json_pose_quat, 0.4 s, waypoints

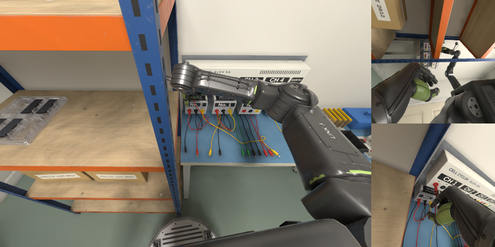R 569 -94 212, 9 0 -100, 87 -49 7, 3, tips 15 33 124, 15 60 126, 6 43 74, -10 40 66, -21 39 60. L 70 213 47, -6 -74 66, -96 22 15, 10, tips 15 -34 125, 21 -59 126, 4 -59 126, -13 -60 122, -28 -62 109. Base. Head -9 49. Camera 98 -10 611, 65 -10 -75, -15 -99 0
{"right": {"position": [0.569, -0.094, 0.212], "rotation": [0.021, 0.861, 0.506, 0.038], "gripper": 0.003, "thumb": [0.015, 0.033, 0.124], "index": [0.015, 0.060, 0.126], "middle": [0.006, 0.043, 0.074], "ring": [-0.010, 0.040, 0.066], "little": [-0.021, 0.039, 0.060]}, "left": {"position": [0.070, 0.213, 0.047], "rotation": [0.731, 0.307, -0.271, 0.546], "gripper": 0.010, "thumb": [0.015, -0.034, 0.125], "index": [0.021, -0.059, 0.126], "middle": [0.004, -0.059, 0.126], "ring": [-0.013, -0.060, 0.122], "little": [-0.028, -0.062, 0.109]}, "base": [0.000, 0.000, 0.000], "head": [-0.149, 0.848]}

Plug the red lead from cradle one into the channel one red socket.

{"right": {"position": [0.589, -0.095, 0.183], "rotation": [0.068, 0.825, 0.560, 0.040], "gripper": 0.000, "thumb": [0.016, 0.041, 0.122], "index": [0.017, 0.050, 0.123], "middle": [0.006, 0.043, 0.073], "ring": [-0.010, 0.040, 0.065], "little": [-0.021, 0.039, 0.059]}, "left": {"position": [0.071, 0.213, 0.047], "little": [-0.028, -0.061, 0.109]}}
